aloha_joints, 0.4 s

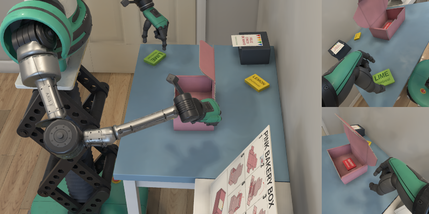R joints 28 53 -25 97 89 -68 -9, 469 -216 1005, -24 35 -90, 83 56 0, 12, tips 15 28 124, 15 66 125, 7 43 74, -10 40 66, -21 39 60. L joints -50 54 27 131 75 -49 -16, 283 277 931, -10 -18 -98, -86 51 -1, 53, tips 15 0 124, 15 -93 125, 7 -44 74, -10 -40 66, -21 -39 60. Torso joints 369. Base. Camera 494 -1341 2080, -9 73 -67, 100 8 -5
[-0.877, 0.946, 0.468, 2.292, 1.313, -0.864, -0.276, 0.55, 0.015, 0.000, 0.124, 0.015, -0.093, 0.125, 0.007, -0.044, 0.074, -0.010, -0.040, 0.066, -0.021, -0.039, 0.060, 0.486, 0.925, -0.442, 1.685, 1.551, -1.180, -0.156, 0.13, 0.015, 0.028, 0.124, 0.015, 0.066, 0.125, 0.007, 0.043, 0.074, -0.010, 0.040, 0.066, -0.021, 0.039, 0.060, 0.369, 0.000, 0.000, 0.000]

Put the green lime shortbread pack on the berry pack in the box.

[-0.894, 0.936, 0.490, 2.276, 1.348, -0.879, -0.335, 0.55, 0.015, 0.000, 0.124, 0.015, -0.093, 0.125, 0.006, -0.043, 0.073, -0.010, -0.040, 0.066, -0.021, -0.039, 0.059, 0.486, 0.926, -0.442, 1.688, 1.550, -1.180, -0.154, 0.13, 0.015, 0.028, 0.124, 0.015, 0.067, 0.125, 0.007, 0.044, 0.074, -0.010, 0.040, 0.066, -0.021, 0.039, 0.060, 0.368, 0.000, 0.000, 0.000]
